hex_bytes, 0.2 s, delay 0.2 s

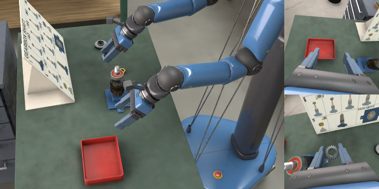R -116 1012 1181, -65 74 -16, -23 0 97, 41. L -45 967 828, -67 74 -3, -3 0 100, 74. Base. Camera 1155, 2 72 69, 100 -3 0

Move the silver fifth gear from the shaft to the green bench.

6AB8569887D6811819AB4800800800800800800367800800800
